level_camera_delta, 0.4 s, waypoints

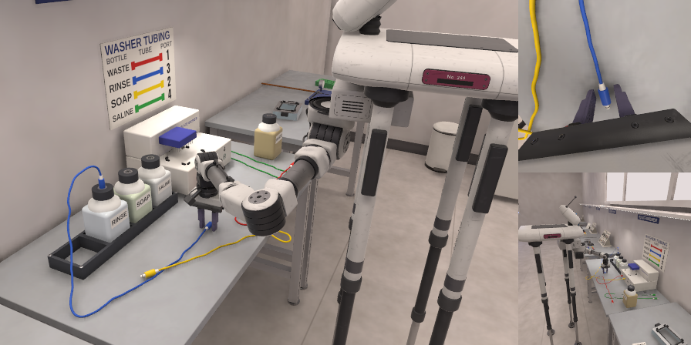R -131 811 1218, 0 100 0, -93 0 36, 34. Base. Camera 823, 2 45 89, 100 -4 0

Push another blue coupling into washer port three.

R500501500500500500466 B500500500
